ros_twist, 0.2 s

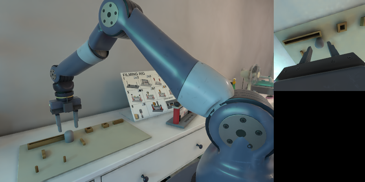R 606 215 986, 1 0 -100, 2 -100 0, 54. Base. Camera -45 331 1263, 79 -58 -21, -59 -80 -1

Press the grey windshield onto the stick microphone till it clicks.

twist: {linear: {x: -0.003, y: 0.001, z: -0.098}, angular: {x: 0.00, y: 0.01, z: 0.04}}
gripper: {position: 0.054}
cmd_vel: {linear: {x: 0.000, y: 0.000}, angular: {z: 0.00}}
